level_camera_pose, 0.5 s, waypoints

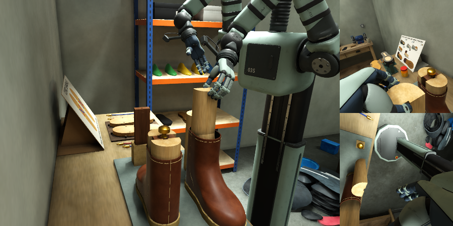R 100 127 976, 1 41 -91, 61 72 34, 81, tips 13 -10 103, 18 89 104, 3 90 105, -11 90 102. L 117 175 727, -58 79 -19, -29 2 96, 34, tips 13 -18 104, 17 -64 105, 3 -65 105, -10 -61 102. Base. Camera 1325, 1 32 95, 100 -3 0
R525532494501541409561572534081t500500500i500500500m500500500r500500500 L529544432442579481471502596034t500500500i500500500m500500500r500500500 B500500500

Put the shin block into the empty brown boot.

R525532494501541409560572534081 L530566430443579479471505596019t501472490i499518495m500510498r500504499
